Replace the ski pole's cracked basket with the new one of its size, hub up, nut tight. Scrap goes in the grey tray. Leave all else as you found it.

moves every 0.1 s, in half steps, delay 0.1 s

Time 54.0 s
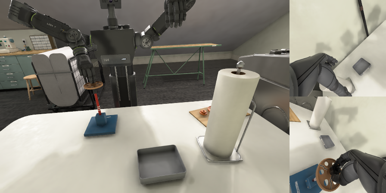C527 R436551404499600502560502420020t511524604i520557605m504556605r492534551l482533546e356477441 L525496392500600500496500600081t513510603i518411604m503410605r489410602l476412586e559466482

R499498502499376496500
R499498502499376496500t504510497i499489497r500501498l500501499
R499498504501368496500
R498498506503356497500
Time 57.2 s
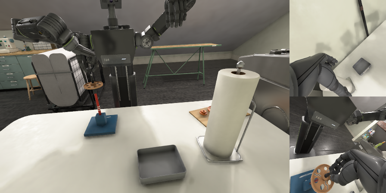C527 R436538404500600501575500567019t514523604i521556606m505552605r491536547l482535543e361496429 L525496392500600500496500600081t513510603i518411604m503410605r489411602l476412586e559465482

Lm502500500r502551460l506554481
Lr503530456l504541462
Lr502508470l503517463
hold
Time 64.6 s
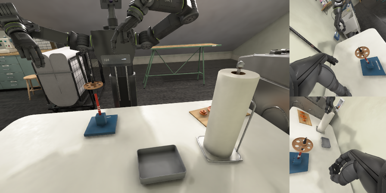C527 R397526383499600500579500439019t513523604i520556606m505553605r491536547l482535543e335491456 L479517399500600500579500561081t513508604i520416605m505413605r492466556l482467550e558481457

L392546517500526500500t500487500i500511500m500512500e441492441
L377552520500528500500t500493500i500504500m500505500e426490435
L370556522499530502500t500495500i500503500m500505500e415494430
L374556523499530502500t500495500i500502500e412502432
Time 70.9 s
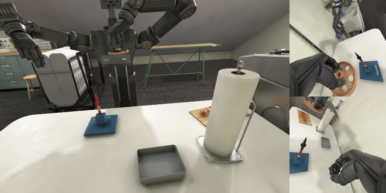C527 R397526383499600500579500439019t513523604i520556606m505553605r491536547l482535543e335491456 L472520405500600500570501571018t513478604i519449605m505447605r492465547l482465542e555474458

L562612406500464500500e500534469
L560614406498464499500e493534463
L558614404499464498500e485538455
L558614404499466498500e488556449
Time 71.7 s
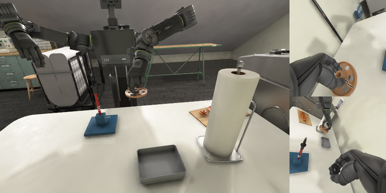C527 R396526383499600500579500439019t513523604i520556606m505553605r491536547l482535543e335491456 L491555373500600501537499593018t513478604i519449605m505447605r492464547l482465542e554489446

L558616404496464499500
L558616405498464499500
L558614405498464499500
L554608411498466499500
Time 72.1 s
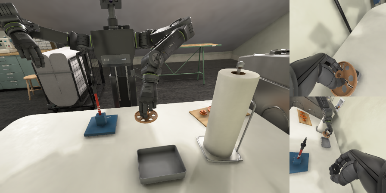C527 R396526383499600500579500439019t513523604i520556606m505553605r491536547l482535543e335491456 L500574358500600501519499598018t513478605i519449605m505447605r492464547l482465542e549501437

L550600418497470497500
L543586429497474497500
L536572441496478499500
L526554457496482499500
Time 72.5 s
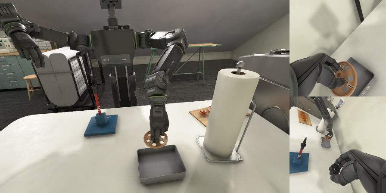C527 R396526383499600500579500439019t513523604i520556606m505553605r491536547l482535543e335491456 L508589344500600501502499600018t512478605i519449605m505447605r492464547l482465542e541514430

L517536473
L510520486498494499500
hold
L502504499t500490497i500505498m500504499
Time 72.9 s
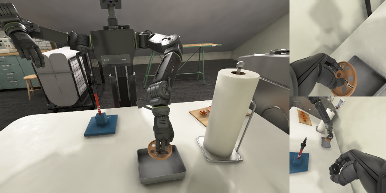C527 R396526383499600500579500439019t513523604i520556606m505553605r491536547l482535543e335491456 L511595339500600500496500600018t512478605i519449605m505447605r492464547l482465542e535520428

hold
hold
hold
L499530502e481520493
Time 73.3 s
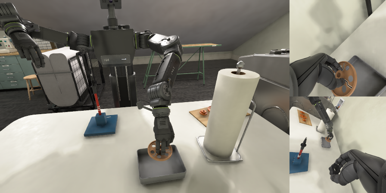C527 R396526383499600500579500439019t513523604i520556606m505553605r491536547l482535543e335491456 L511595339500600500496500600018t512479604i520449605m505447605r492464547l482465542e535521427

L498560499e467540491
L496586499
L498592499
L499582502t501488497i499506498m500506497
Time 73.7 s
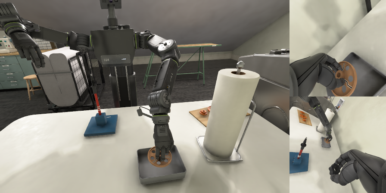C527 R396526383499600500579500439019t513523604i520556606m505553605r491536547l482535543e335491456 L510605338500600500496500600018t512479604i520449605m505447605r492464547l482465542e531526426

L501568504t502486496m500507497
L501542504t502485496i498507498
L499522504t501488497i499506498m500506498
Lt501490498i499505499m500505499
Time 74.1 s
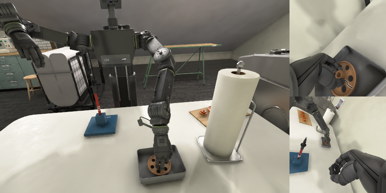C527 R396526383499600500579500439019t513523604i520556606m505553605r491536547l482535543e335491456 L510615338500600500496500600018t512478604i520449605m505447605r492464547l482465542e526535426

L501500504
Lm500505498
hold
hold
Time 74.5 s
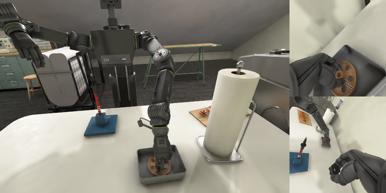C527 R396526383500600500579500439019t513523604i520556606m505553605r491536547l482535543e335491456 L510616338500600500496500600018t512479604i520449605m506447605r492464547l482465542e525536426

hold
hold
L501496504
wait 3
L501496504t501495499i499502499m500503499
Lt501500500i500501500m500501500
L501494504t500501500i500499500m500499500
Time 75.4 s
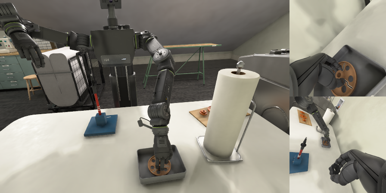C527 R396526383499600500579500439019t513523604i520556606m505553605r491536547l482535543e335491456 L510616338500600500496500600018t512479604i520449605m506447605r492464547l482465542e525536426

L501490504t500501500i500498500m500498500
L501474504t499502500i500497500m500497500
L501454504t500503500i500497500m500497500
L498438506t500506500i500490500m500492500r500501503l500501503
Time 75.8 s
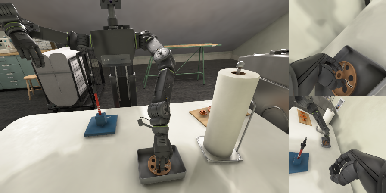C527 R396526383500600500579500439019t513523604i520556606m505553605r491536547l482535543e335491456 L511614338500600500496500600022t513481605i520447605m506445605r492464547l482465542e526535426

L497428512t500503500e531438500
L491428533t500501500r500502506l501502505e547432508
L482432561l500501502e567434522
L469438595m499500500r500500503e580440533
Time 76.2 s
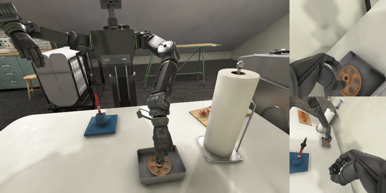C527 R396526383500600500579500439019t513523604i520556606m505553605r491536547l482535543e335491456 L510604340500600499496501600035t513485605i520438605m506437605r492465550l482466546e532526427

L459444624r500500502l500500501
L453450641r500500502
L450454646
L451460642l500500501e552472538
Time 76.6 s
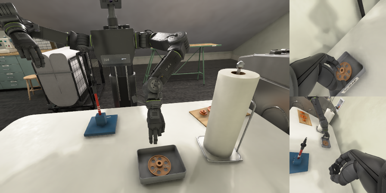C527 R396526383500600500579500439019t513523604i520556606m505553605r491536547l482535543e335491456 L504595356501600499495501600035t513484605i520437605m505437605r492466554l482467547e546516433

L455464633r500500501l500500501e538474530
L461470618l500500501
L468474599l500500501
L478482567
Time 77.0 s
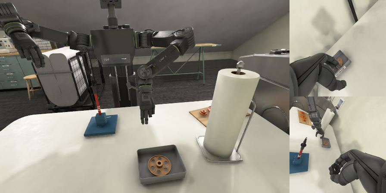C527 R396526383500600500579500439019t513523604i520556606m505553605r491536547l482535543e335491456 L497589378500600498495502600035t513484605i520437605m505437605r492466555l482467549e554512439

Ll500500501
hold
hold
hold
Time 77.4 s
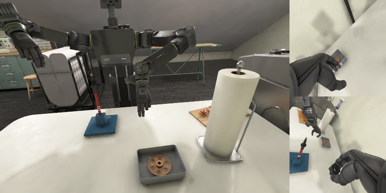C527 R396526383499600500579500439019t513523604i520556606m505553605r491536547l482535543e335491456 L494587386500600499495501600035t513484605i520437605m505437605r492466556l482467550e555511441

hold
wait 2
L500502500
hold
hold
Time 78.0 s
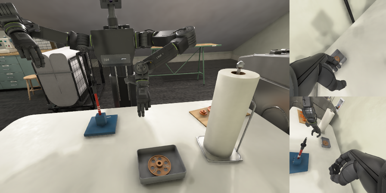C527 R396526383499600500579500439019t513523604i520556606m505553605r491536547l482535543e335491456 L494587386500600500496500600035t513484605i520437605m505437605r492466556l482467550e555511441

hold
hold
B499501504
B498502517
B496504534
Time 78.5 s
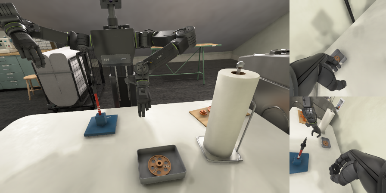C527 R398526383500600500580500440019t513523604i520556606m505553605r491536547l482535543e335491456 L495587386500600500495500600035t513484605i520437605m505437605r492466556l482467550e555512441

B494506549
B492508560
B491508565
B491508565
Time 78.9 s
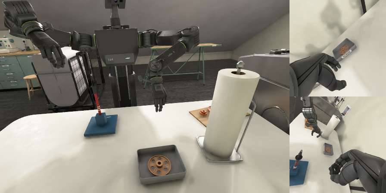C527 R421526379500600500588500453019t513523604i520556606m505553605r491536547l482535543e346491444 L517587398500600500479500598035t513484605i520437605m505437605r492466556l482467550e566512459

B492507559
B494506548
B496504532
B498502515
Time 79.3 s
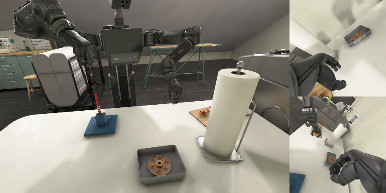C527 R446526380499600500595500467019t513523604i520556606m505553605r491536547l482535543e363491430 L537587414500600499464501593035t513484605i520437605m505437605r492466556l482467550e577512483

hold
hold
hold
hold
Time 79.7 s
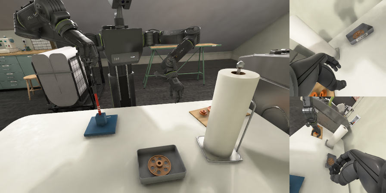C527 R448526380500600500595500469019t513523604i520556606m505553605r491536547l482535543e366491428 L539587415500600500462500593035t513484605i520437605m505437605r492466556l482467550e578512487

hold
L528502509500502500500
L556508514500506500500
L589512519500510500500
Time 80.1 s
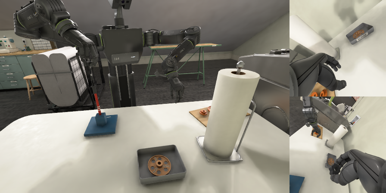C527 R448526380500600500595500469019t513523604i520556606m505553605r491536547l482535543e366491429 L541587415500600500463500593035t513484605i520437605m505437605r492466556l482467550e578512488

L612516523500512500500
L629518527499514502500
L640518529499514502500
L646520531500514500500e523518583
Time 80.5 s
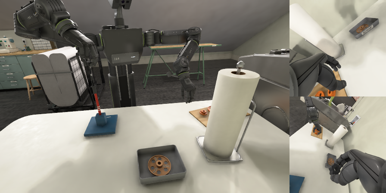C527 R448526380500600500595500469019t513523604i520556606m505553605r491536547l482535543e365491429 L558590419500600500470500595035t513484605i520437605m505437605r492466556l482467550e583513499

L646518531498516499500
L646520531498516499500e510520557
L644518530498516499500e507516543
L635518529498514499500
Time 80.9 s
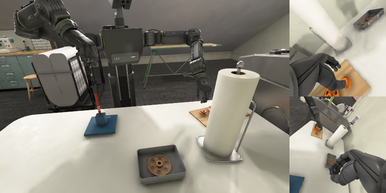C527 R448526380500600500595500469019t513523604i520556606m505553605r491536547l482535543e366491429 L582594423499600500478500598035t513484605i520437605m505437605r492466556l482467550e586515512

L625516526499512497500
L608512522499510497500
L591510518499510497500
L566506513
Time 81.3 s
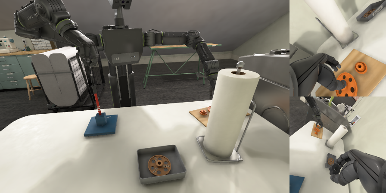C527 R448526380500600500595500469019t513523604i520556606m505553605r491536547l482535543e366491429 L602597427499600500485500599035t513484605i520437605m505437605r492466556l482467550e587518515

L542504509
L523502506
L509500504500502500500
hold
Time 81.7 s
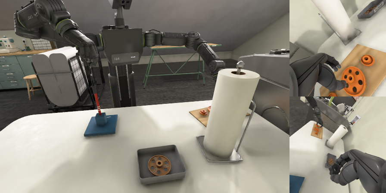C527 R448526380500600500595500469019t513523604i520556606m505553605r491536547l482535543e366491429 L609598429500600500487500599035t513484605i520437605m505437605r492466556l482467550e587520515

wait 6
L497498501
hold
hold
hold
L492522502t500502500i500498500m500498500
Rt503510498 L486546500498500499500
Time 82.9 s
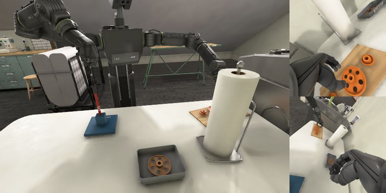C527 R448526380500600500595500469019t513523604i520556606m505553605r491536547l482535543e366491429 L609598429500600500488500599035t513484605i520437605m505437605r492466556l482467550e587520515

L486564500
L492568502
L496560502
L496548502
